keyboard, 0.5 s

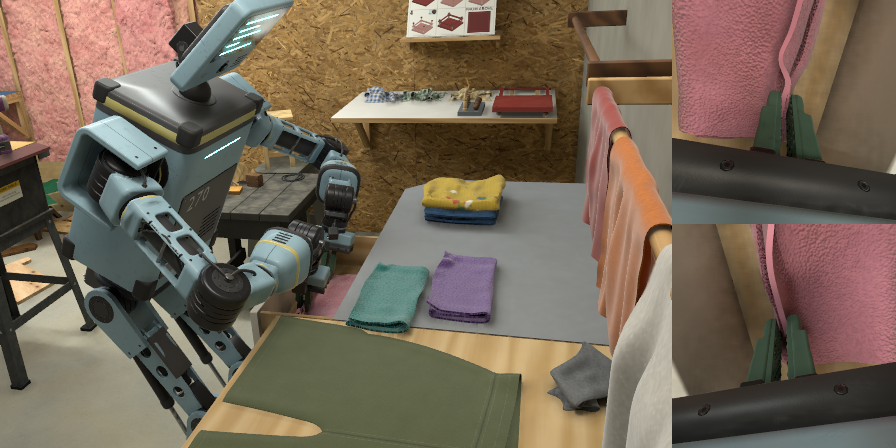R -128 762 1370, -10 96 27, 95 17 -27, 7. L -76 763 1531, -22 96 -17, -95 -17 27, 7. Base. Camera 1512, -3 38 93, 100 7 0

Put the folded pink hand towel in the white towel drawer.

R> a6 f2 w3 j1 x1 L> a6 f3 w2 j2 x2
